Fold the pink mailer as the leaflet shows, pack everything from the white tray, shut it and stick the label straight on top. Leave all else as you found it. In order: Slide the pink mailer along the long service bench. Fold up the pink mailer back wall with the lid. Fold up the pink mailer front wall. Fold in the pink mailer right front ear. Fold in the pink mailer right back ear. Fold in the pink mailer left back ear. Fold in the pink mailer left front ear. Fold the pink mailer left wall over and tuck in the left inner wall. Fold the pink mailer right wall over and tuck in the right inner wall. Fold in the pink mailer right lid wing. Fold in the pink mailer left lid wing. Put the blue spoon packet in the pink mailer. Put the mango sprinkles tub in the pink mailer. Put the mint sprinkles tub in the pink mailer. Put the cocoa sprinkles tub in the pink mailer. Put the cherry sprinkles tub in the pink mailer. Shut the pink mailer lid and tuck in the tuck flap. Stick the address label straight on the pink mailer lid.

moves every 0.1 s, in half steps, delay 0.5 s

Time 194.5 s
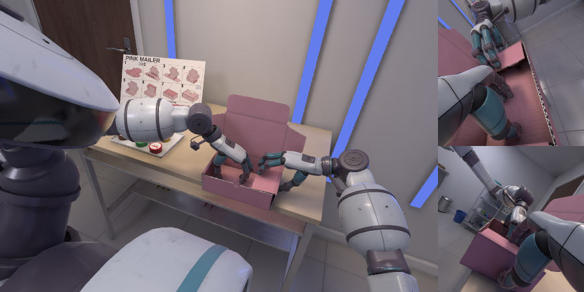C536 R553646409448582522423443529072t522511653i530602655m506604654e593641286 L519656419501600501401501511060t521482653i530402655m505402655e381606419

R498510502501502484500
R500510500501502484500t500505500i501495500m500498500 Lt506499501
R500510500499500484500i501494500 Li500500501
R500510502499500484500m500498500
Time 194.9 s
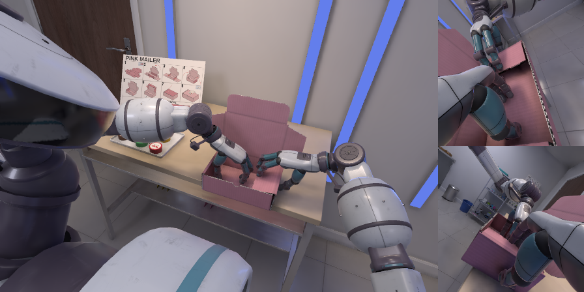C536 R553646409459588522416454530067t522514653i529601654m506602654e595638286 L519656419501600501401501511060t521482653i530402654m505402655e381606419

R500512502499502484500e511482496 Li500501500
R502512500499502484500
R502508500499502484500t500505500i500496500m500497500
R502508500501502484500i500495500
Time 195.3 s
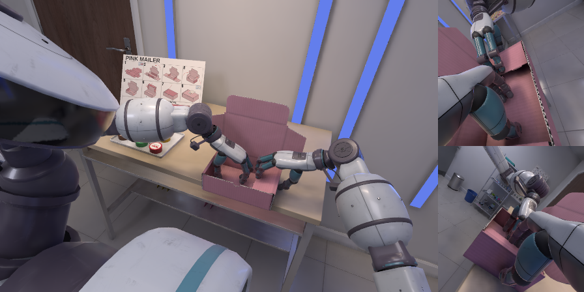C536 R553647409470592524412463530063t522517653i529600654m506600654e597635285 L519656419501600501401501511059t521482653i530401654m505402655e381606419

Rt500504500m500497500
Rt500504499i500495499m500497500
Rt500504499i500494499m500497500
Rt500504499m500497500 Li500501500
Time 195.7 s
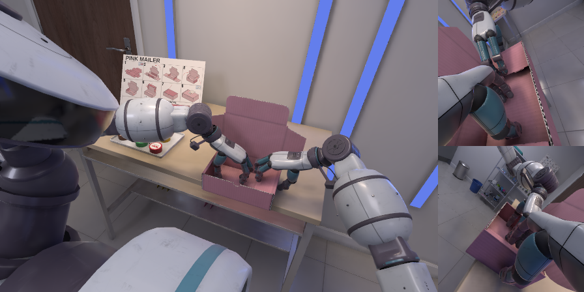C536 R553649409481595524409474532058t522519653i530597655m506598654e599632285 L519656419501600501401501511059t521482653i530402655m505402655e381606419

hold
R502502502498500498500t500504500i500494500 Li500502500
R499502504499500496500m500499500 Lt506500500
R499502506499500494500
